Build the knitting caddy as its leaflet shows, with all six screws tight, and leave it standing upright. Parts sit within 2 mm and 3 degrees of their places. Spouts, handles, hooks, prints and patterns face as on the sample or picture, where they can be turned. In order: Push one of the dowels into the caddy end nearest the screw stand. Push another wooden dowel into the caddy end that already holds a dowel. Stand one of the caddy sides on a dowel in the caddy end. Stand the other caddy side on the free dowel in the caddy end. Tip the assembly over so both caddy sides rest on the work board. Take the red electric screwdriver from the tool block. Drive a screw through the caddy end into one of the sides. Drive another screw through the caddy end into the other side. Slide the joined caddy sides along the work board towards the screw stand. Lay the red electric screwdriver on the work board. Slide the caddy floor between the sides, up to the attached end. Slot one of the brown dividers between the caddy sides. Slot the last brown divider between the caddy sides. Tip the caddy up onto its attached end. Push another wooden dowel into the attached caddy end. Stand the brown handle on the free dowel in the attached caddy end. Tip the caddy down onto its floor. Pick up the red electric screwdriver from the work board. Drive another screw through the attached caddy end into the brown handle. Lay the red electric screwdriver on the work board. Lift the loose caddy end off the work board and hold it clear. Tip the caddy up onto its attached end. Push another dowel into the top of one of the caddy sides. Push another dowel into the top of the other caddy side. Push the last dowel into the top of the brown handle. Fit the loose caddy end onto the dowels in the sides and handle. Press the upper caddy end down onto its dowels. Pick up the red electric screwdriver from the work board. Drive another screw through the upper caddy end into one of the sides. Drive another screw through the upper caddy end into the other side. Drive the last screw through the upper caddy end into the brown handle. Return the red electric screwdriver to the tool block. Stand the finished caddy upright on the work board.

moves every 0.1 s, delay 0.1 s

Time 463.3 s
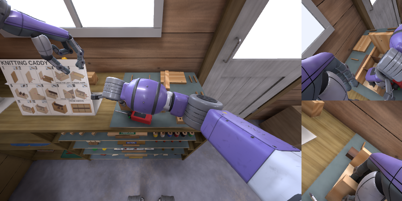C549 R464611340500600500493500600009t519533624i525559625m510557625r490543555e540568296 L440545321500600500443500418024t515473624i524434625m507433625r490460566e380534256 E500549

R501500501500492500500
R501500500500491500500t497535483i496484494
R501500500500491500500
R501500501500492500500
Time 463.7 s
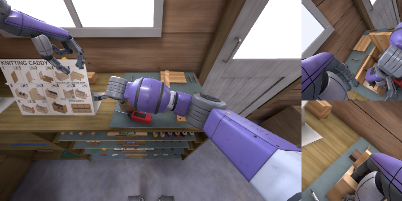C549 R464611340500600500481500598009t520533624i526560626m509556625r490543555e543568296 L440545321500600500443500418024t515473624i524434625m507433625r490460566e380534256 E500549

hold
hold
R500500500500502500500
R500500500500506500500t494535482m496485492
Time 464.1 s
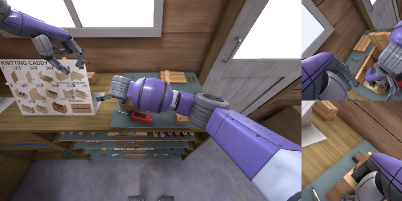C549 R465611340500600500477500597009t521533624i525560626m509556625r490543555e544568296 L440545321500600500443500418024t515473624i524434625m507433625r490460566e380534256 E500549

R500500500500507500500e495498500
R500500500500508500500
R500500501500508500500
R500500500500507500500
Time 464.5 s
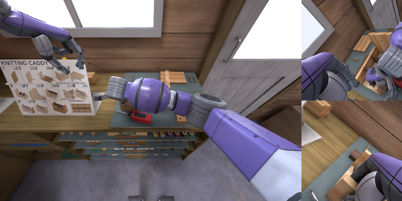C549 R465611340500600500489500599009t519533624i526559626m510556625r490543555e541568296 L440545321500600500443500418024t515473624i524434625m507433625r490460566e380534256 E500549

R500500500500505500500
R501501500500503500500
hold
Ri496486495m495484491
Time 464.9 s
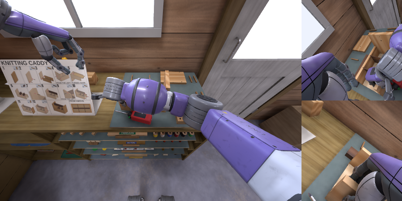C549 R465611340500600500496500600009t518533624i526558625m510557625r490543555e539568296 L440545321500600500443500418024t515473624i524434625m507433625r490460566e380534256 E500549

hold
Ri496485494m498485492
Rt500535483i497484493m504490495
hold
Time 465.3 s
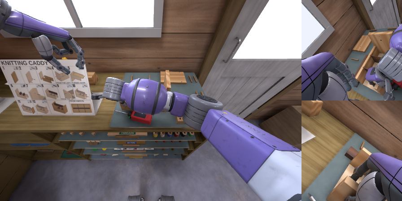C549 R465611340500600501496500600009t515533624i524558626m504557625r490543555e540568296 L440545321500600500443500418024t515473624i524434625m507433625r490460566e380534256 E500549

Rm500486493
R501498501500500502500
R503495500500500504500
R506488500500499506500
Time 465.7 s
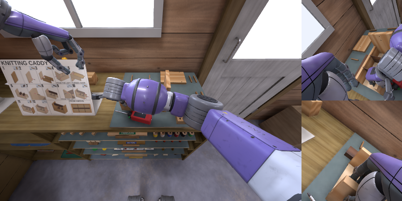C549 R465610340499600500496500600010t516533624i525558625m506557625r490543555e541569296 L440545321500600500443500418024t515473624i524434625m507433625r490460566e380534256 E500549

R508481500500499509500 L500500500
R511475500501499512500
R514473500501499514500e531500500
R516472499501499515500e533500499
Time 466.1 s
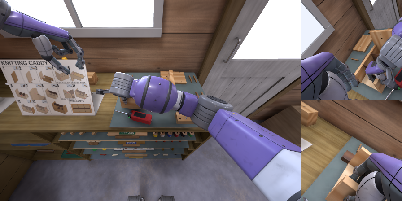C549 R469602340484599501496498600010t516533624i525558625m507557625r490543555e552569296 L440545321500600500443500418024t515473624i524434625m507433625r490460566e380534256 E500549

R517473499500500515500e532501496
R518473499500500515500
R520474500501499515500
R521477499501499515500
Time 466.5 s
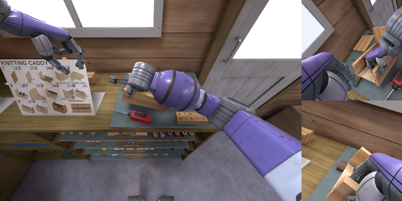C549 R475591339463593502497497600010t516533624i525558625m507557625r490543555e566570293 L440545321500600500443500418024t515473624i524434625m507433625r490460566e380534256 E500549

R522478499501499515500
R524479499501499515500
R525480498501499515500
R526481498501500515500
